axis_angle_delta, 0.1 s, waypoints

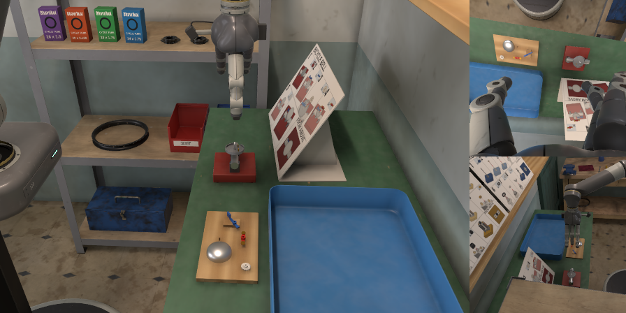R 583 147 1133, 0 0 -100, -4 100 0, 139, tips 0 -83 177, 30 121 160, 0 80 179, -30 121 160. Camera 590 -734 1517, -1 85 -53, 100 1 0

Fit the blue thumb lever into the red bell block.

position: -0.1 -3.2 -1.9; rotation: 0.01 0.00 1.00 10.2; gripper: 11.2; thumb: 0.0 1.2 -0.1; index: 0.0 0.3 -0.3; middle: 0.0 -1.8 -0.1; ring: 0.0 0.3 -0.3
